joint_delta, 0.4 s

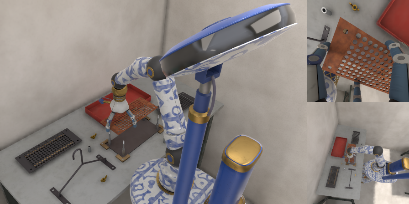R joints 10 22 0 111 0 46 80, 474 -70 136, 0 1 -100, 1 -100 -1, 142, tips 0 -77 147, 71 37 146, -71 37 146. Torso joints 526. Base. Camera -325 688 1130, 49 -62 -61, -75 -66 7

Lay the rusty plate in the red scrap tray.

R485610496336499552512485t500504501i440489501m561488501 B500500500
